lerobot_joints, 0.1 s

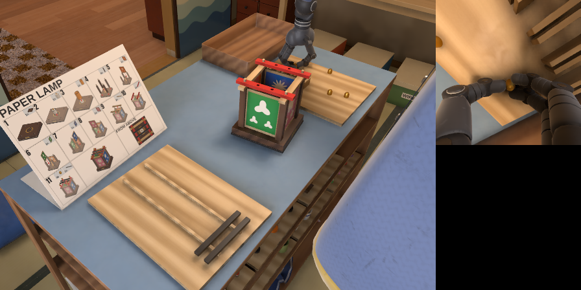R joints 76 36 -115 35 -59 19 31, 915 -628 15, 0 0 -100, 40 91 0, 5, tips 0 -15 157, 15 13 159, -15 11 159. Torso joints 915. Base. Camera 29 404 797, 60 -43 -68, -58 -81 0
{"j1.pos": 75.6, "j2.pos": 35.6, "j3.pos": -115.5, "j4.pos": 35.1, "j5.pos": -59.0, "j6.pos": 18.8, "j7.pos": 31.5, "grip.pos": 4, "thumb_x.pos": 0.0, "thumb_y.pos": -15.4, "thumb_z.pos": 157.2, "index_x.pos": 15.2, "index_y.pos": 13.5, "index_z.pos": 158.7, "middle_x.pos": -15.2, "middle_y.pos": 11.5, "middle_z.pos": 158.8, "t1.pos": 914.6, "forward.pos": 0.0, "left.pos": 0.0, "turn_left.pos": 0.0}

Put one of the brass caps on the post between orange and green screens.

{"j1.pos": 75.7, "j2.pos": 35.8, "j3.pos": -115.5, "j4.pos": 35.4, "j5.pos": -59.0, "j6.pos": 18.5, "j7.pos": 31.6, "grip.pos": 0, "thumb_x.pos": 0.0, "thumb_y.pos": -12.5, "thumb_z.pos": 155.8, "index_x.pos": 15.2, "index_y.pos": 10.8, "index_z.pos": 158.3, "middle_x.pos": -15.2, "middle_y.pos": 8.7, "middle_z.pos": 158.0, "t1.pos": 914.4, "forward.pos": 0.0, "left.pos": 0.0, "turn_left.pos": 0.0}
